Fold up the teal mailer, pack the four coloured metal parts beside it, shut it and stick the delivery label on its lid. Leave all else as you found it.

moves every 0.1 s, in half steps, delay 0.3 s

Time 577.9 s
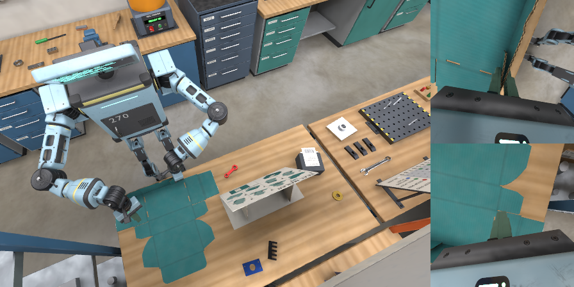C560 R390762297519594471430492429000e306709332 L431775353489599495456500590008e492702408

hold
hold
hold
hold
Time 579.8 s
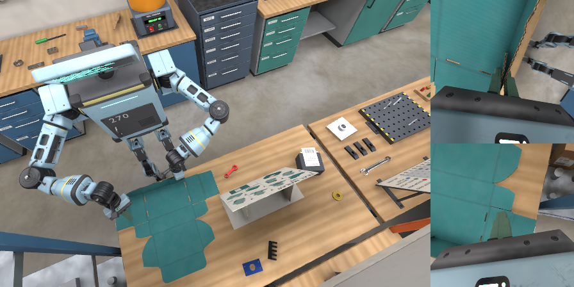C560 R381761296528589463427495432000e292711335 L432775354485599492455500589008e494702411

R484504459492528482500 L501496503499496508500
R489514463493526480500 L502498501499498508500
R493530469494522482500 L502498501498498506500
R501546477497512490500
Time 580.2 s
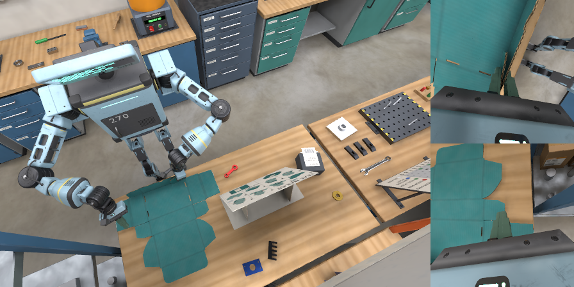C560 R378761287532582452414504449000e288713336 L432774354481598490453500588008e496703413

R508558480499504497500
R513562479
R514556482
R509532489
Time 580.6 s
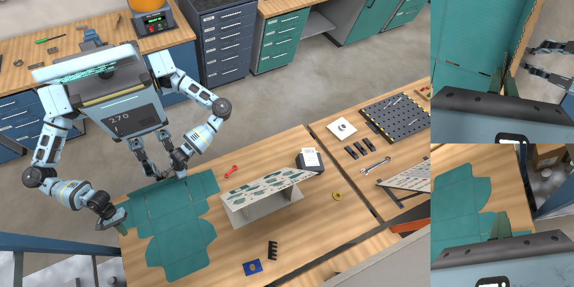C560 R377767280533576444408512462000e288718339 L432774354477597489452499588008e497703415

R503510497
hold
hold
hold
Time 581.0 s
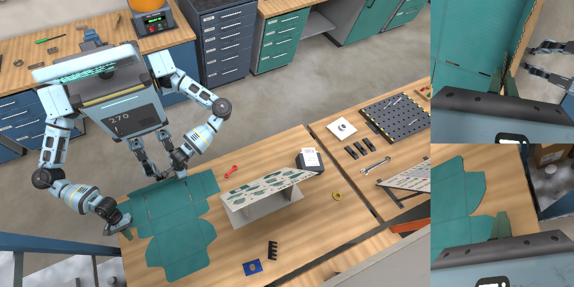C560 R379778276533576444408512463000e293723339 L432774354477597489452499588008e497703415

hold
L502500501
hold
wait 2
L503502499502504494504e493490486
